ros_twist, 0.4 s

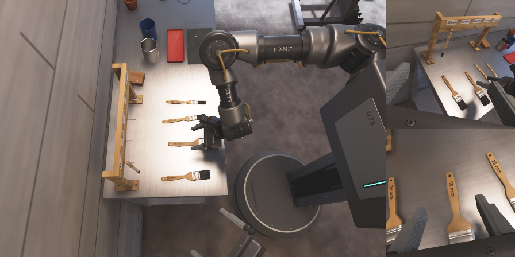R 526 -195 90, 69 -8 -72, -12 -99 0, 69. L 526 141 371, 60 -65 -47, -69 -72 12, 110. Camera 560 110 1052, -3 -34 -94, -99 12 -1

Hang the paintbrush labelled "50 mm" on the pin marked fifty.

right_twist: {linear: {x: 0.091, y: -0.010, z: -0.105}, angular: {x: 0.00, y: 0.00, z: 0.00}}
right_gripper: {position: 0.042}
left_twist: {linear: {x: 0.000, y: 0.000, z: 0.000}, angular: {x: 0.00, y: 0.00, z: 0.00}}
left_gripper: {position: 0.110}
